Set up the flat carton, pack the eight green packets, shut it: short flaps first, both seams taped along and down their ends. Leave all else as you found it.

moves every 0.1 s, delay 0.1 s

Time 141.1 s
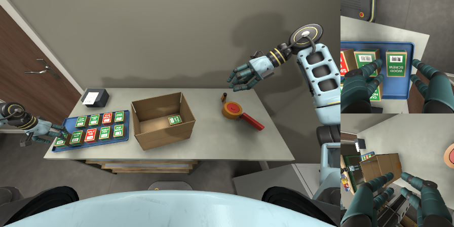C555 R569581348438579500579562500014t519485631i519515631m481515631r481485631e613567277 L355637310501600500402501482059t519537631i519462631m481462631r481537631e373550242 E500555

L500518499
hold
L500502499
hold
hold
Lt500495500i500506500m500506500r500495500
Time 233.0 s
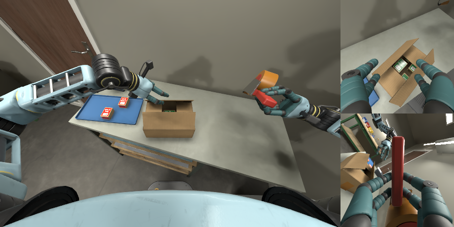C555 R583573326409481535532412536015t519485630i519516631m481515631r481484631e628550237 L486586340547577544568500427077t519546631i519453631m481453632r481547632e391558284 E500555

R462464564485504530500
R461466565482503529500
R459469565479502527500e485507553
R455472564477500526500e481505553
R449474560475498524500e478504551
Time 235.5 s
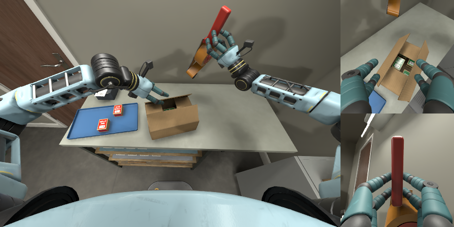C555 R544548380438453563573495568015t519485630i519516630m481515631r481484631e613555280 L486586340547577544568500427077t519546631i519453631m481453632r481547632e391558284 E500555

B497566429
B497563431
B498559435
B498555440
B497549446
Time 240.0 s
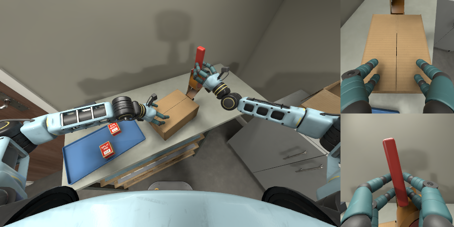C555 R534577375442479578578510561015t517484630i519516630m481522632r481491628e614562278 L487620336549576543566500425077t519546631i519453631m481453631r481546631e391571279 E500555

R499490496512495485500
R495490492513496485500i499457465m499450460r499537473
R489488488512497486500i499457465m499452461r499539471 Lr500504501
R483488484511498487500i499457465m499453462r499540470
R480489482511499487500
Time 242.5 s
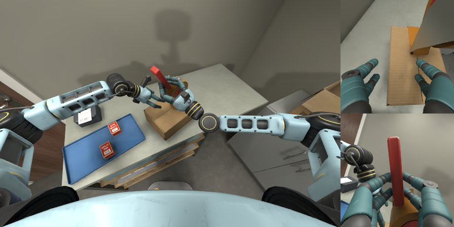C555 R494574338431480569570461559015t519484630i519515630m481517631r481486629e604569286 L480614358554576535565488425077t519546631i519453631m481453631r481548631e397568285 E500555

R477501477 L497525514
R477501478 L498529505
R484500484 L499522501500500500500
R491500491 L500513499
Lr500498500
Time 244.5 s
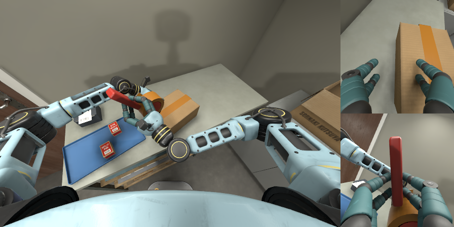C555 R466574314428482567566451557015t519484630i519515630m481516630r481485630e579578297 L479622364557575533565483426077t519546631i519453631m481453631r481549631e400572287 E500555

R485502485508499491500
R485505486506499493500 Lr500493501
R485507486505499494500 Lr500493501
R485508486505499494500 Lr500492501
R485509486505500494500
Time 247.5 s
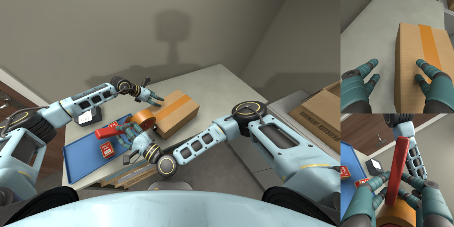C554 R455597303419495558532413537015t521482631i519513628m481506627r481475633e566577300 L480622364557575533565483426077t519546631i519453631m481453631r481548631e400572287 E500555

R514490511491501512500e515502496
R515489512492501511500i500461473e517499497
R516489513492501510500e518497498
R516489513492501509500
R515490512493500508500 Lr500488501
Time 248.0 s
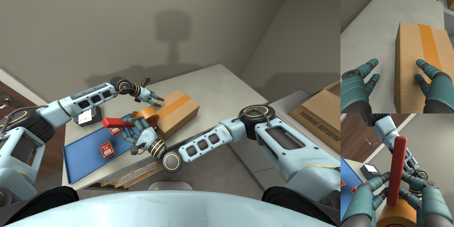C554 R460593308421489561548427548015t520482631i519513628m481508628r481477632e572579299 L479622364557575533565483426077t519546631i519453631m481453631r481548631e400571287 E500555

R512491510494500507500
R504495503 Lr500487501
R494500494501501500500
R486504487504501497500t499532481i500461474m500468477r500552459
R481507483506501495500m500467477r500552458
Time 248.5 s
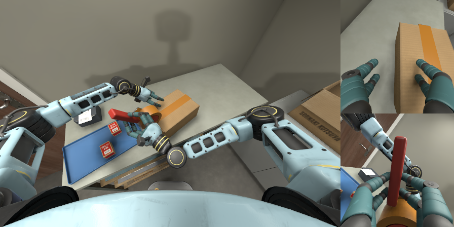C554 R462591310423487562554435554015t520483631i519514629m481509628r481478632e574579298 L479622364557575533565483426077t519546631i519453631m481453631r481547631e399571287 E500555

R479508481506501494500
R479508481506501494500i500460472m500464475r500550460e472509499
R480508481506501494500i500458470m500463473e473508499
R480508481506501494500e473508498
R483500486504501497500e479505498 L500503499
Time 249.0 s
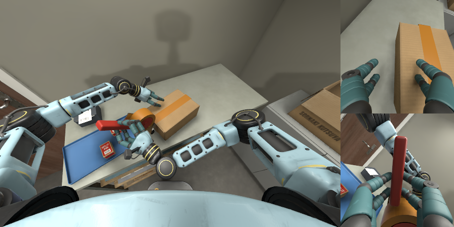C554 R455594303423487562551428548015t520485630i519516630m481512630r481481631e566583297 L479622364557575533565483426077t519546631i519453631m481453631r481547631e400571287 E500555

R489486494500500500500e488499501 L500497499
R496470502497500504500e498493504 L500490500
R502458508495500507500e505488507 L499482500
R508450511494500508500e511484508 L499473501r500496500
R515444514494500508500e517480509 L498467501r500507500
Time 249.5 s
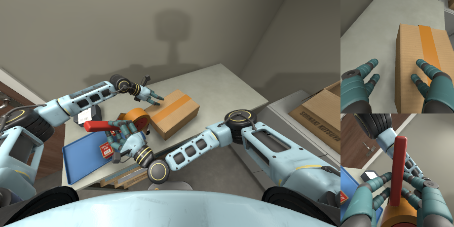C555 R450587301424487563552430548015t520485630i519516630m481512630r481481631e561583297 L479620363556576534565485426077t519546631i519453631m481453631r481537632e399570286 E500555

R521442517495500508500e524477509 L498463502r500510499
R527444521497500508500e531475508 L498462503r500509499
R533452527499500508500e539477503 L497461504r500506499
R540462533501500509500t498529484r500548460e548480497 L496461505
R545470537503500509500e555483490 L496460504
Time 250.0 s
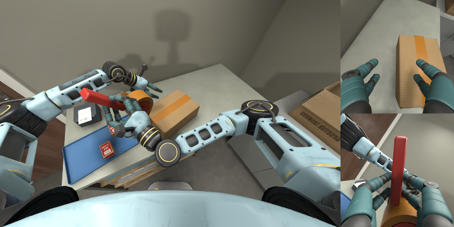C555 R460563311426482564561442554015t520485630i519516630m481512630r481481631e576572300 L478603365556576534565486426077t519546631i519453631m481453631r481546631e398563288 E500555

R549476540505500510500e556486484 L496460504
R549480539506500509500e552490479 L497461504
R545484537506500508500e545491479 L497465504
R535488528504500506500 L498472502
R521493516
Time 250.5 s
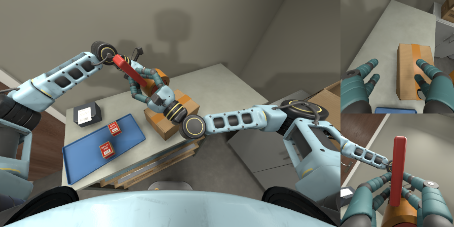C555 R478555326428470563567447552015t519485630i519516630m481512630r481481631e594568294 L475589367556576534565486426077t519546631i519453631m481453631r481547631e398558289 E500555

R509496506 L499493499
hold
hold
L500499499
hold
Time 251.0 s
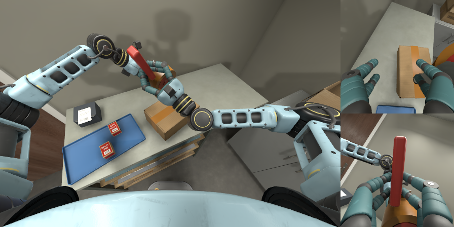C555 R483553330429467562569449551015t519485630i519516630m481512630r481481631e598567291 L475585368556576534565486426077t519546631i519453631m481453631r481547631e398557289 E500555

hold
R501499498501500500500 L502499498
hold
R501498498
R501498498
L501499499
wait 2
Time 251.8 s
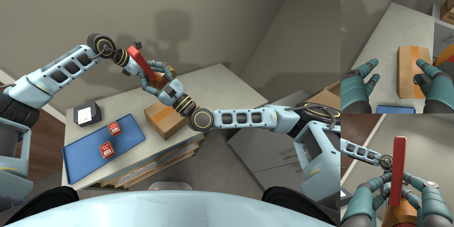C555 R483553330429467562569449551015t519485630i519516630m481512630r481481631e599567291 L475585368556576534565486426077t519546631i519453631m481453631r481547631e398557289 E500555

B500499501
B501494506
B503485517
R503499499 B505473530
B508463541
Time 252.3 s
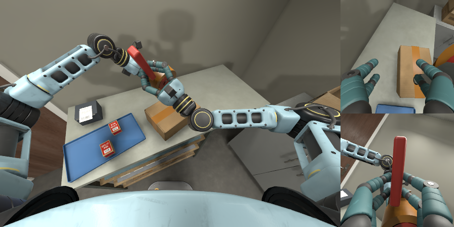C555 R484553330429467562569449551015t519485630i519516630m481512630r481481631e600567290 L476585368556576534565486426077t519546631i519453631m481453631r481547631e399557291 E500555

B510454551
B512447559
B513442565
B515439569
B515438570
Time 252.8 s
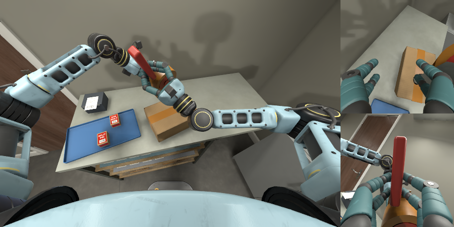C555 R484553330429466562569449551015t519485630i519516630m481512630r481481631e599567291 L475585368556576534565486426077t519546631i519453631m481453631r481547631e398557290 E500555

Ri501458470m501462474r501548460 B515439569
B514441566
B513445562
Ri501458470m501462474r501548459 B511452554
B509461545
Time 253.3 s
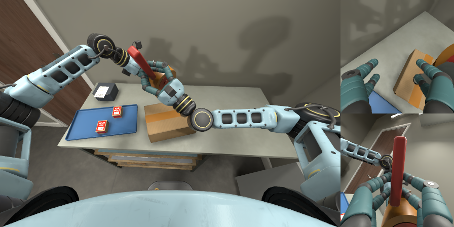C555 R483553330429466562569449551015t519485630i519516630m481512630r481481631e596567288 L475585368555576534565486426077t519546631i519453631m481453631r481547631e396557291 E500555

B506470534
B504480523
B502491510
hold
hold
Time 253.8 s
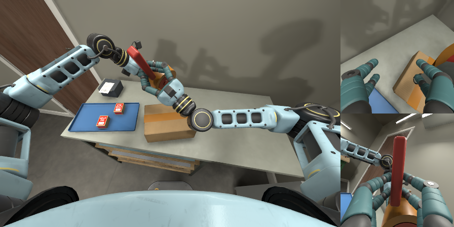C555 R483553330429466562569449551015t519485630i519516630m481512630r481481631e598567291 L475585368555576534565486426077t519546631i519453631m481453631r481547631e397557289 E500555

hold
hold
hold
hold
hold
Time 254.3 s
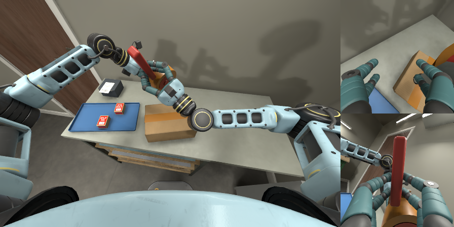C555 R483553330429466562569449551015t519485630i519516630m481512630r481481631e598567291 L475585368556576534565486426077t519546631i519453631m481453631r481547631e398557289 E500555

hold
R517489503506501504500
R535479508511503509500
R553471510516503512500
R562468509520503512500e533494470
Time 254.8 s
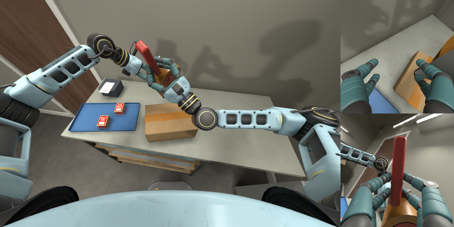C555 R493548333434455560574451545015t519485630i519516630m481512630r481481631e605568286 L475585368556576534565486426077t519546631i519453631m481453631r481547631e398557289 E500555

R567471505524503510500e535488467
R568474501527502506500e532484466
R569481496528502501500e531481463
R570488492529501496500e529480460
R573497487528500491500e526478457
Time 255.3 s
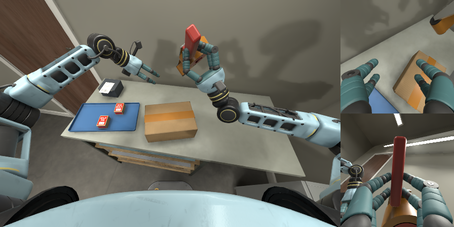C555 R519538333440434544580445526015t519485630i519516630m481512630r481481631e616563274 L475585368556576534565486426077t519546631i519453631m481453631r481547631e398557289 E500555

R575505483527498487500
R575513478525496481500
R572521474522493476500
R567529472518491472500
R560535470514490469500
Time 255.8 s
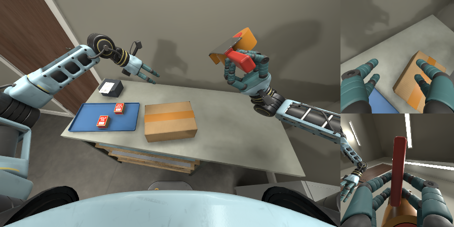C555 R549543325423439517563423506015t519485630i519516630m481512630r481481631e626554253 L475585368556576534565486426077t519546631i519453631m481453631r481547631e398557290 E500555

R553540471510489467500
R547543472507489465500
R542547474504489464500
R539550477502489464500i501458469m501462474r501548458
R537553481501490464500
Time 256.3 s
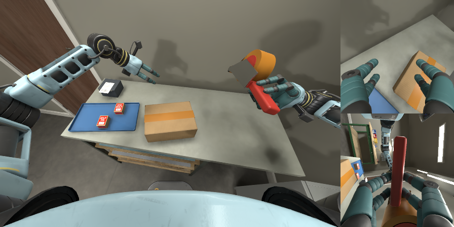C555 R572564313401486497514401504015t519485630i519516630m481512630r481481631e628550241 L475585368556576534565486426077t519546631i519453631m481453631r481547631e398557290 E500555

R537555485501490464500
R536557490500490464500
R536557493500490464500
R536557498501490464500
R536557502503490464500
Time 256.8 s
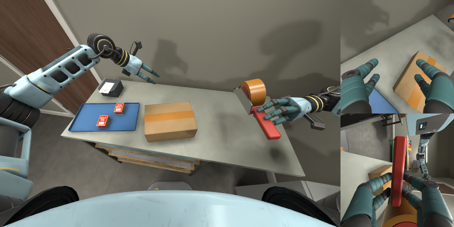C555 R587590308408536483463407503015t519485630i519516630m481513630r481482631e628550244 L475585368555576534565486426077t519546631i519453631m481453631r481547631e398557290 E500555

R536555507504490464500
R537552511505489464500
R536549517506488464500
R536545522507487465500e493506529
R534540527508486466500i501457469m501461473r501548457e491505531
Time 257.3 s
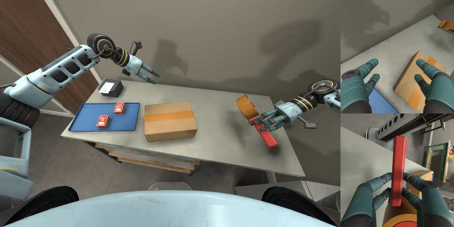C555 R602612313437573474426434492015t519485630i519516630m481513631r481482630e626553252 L475585368555576534565486426077t519546631i519453631m481453631r481547631e398557290 E500555

R533535531509485466500e490503532
R530528536510484467500
R528522540511482468500t499527485i501456468m501460471r501547457
R526518542511482469500
R523519540510483471500t499526487i501455467m501458470r501546458
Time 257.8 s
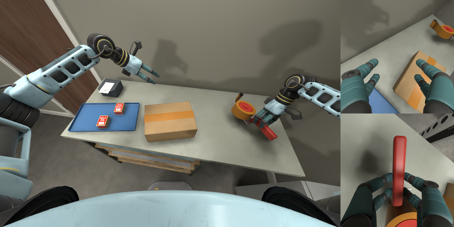C555 R617627327484595474409476467015t519486629i519517631m481515632r481484630e622555265 L475585368555576534565486426077t519546631i519453631m481453631r481547631e398557289 E500555

R515527529508488480500
R507535516505493489500i501455467m501458469
R501536505
R499531500
R498519499
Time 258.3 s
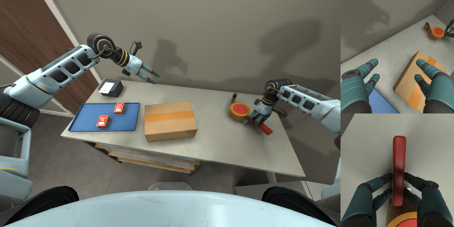C555 R623640336509598480411499454015t519486629i519517631m481515632r481484630e616559274 L475585368555576534565486426077t519546631i519453631m481453631r481547631e398557289 E500555

hold
hold
hold
Ri501455466m501457469r501545460
hold
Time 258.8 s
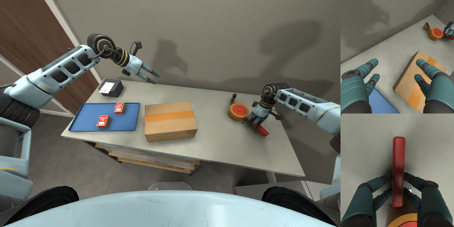C555 R623643337508598482411499454015t519486630i519517631m481515631r481484629e616561275 L475585368556576534565486426077t519546631i519453631m481453631r481547631e398557290 E500555

hold
hold
L498499499
hold
L498500499
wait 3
R499501498t500514495i500473487m501475488r500528485
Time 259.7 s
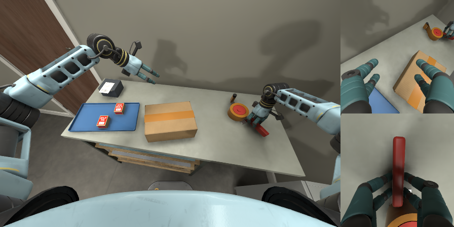C555 R623643337508598482411499454015t519486630i519517631m481515631r481484629e616561275 L475585368556576534565486426077t519546631i519453631m481453631r481547631e398557290 E500555

Rt500501500i500501500m500501500r500501500
Rt500498500i500502500m500502500r500498500
R499500499t500496500i500504500m500504500r500497500
Rt500489500i500510500m500513500r500490500
Rt500486500i500512499m500515499r500487500 L499499498
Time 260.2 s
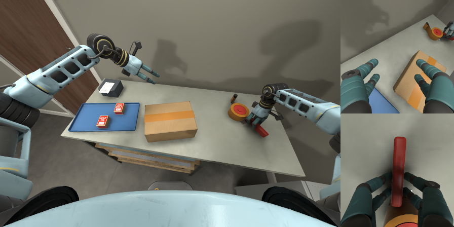C555 R623644336509598482411499454025t519481630i519522631m481520632r481479630e616561275 L475585368555576534565486426077t519546631i519453631m481453631r481547631e398557289 E500555

Rt500490501i500508500m500510500r500490501
Rr500496501
hold
Rm500499500r500501500
R499491499i500499500
R499476499
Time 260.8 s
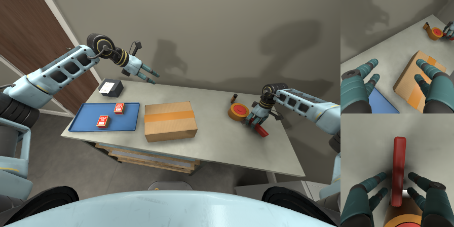C555 R623643336509598481411499454043t519470631i519530631m481529631r481471631e616561275 L475585368555576534565486426077t519546631i519453631m481453631r481547631e398557289 E500555

R496462496500498501500
R490454490501493503500
R482452482503487505500
R474453473504480507500
R468455467505476508500
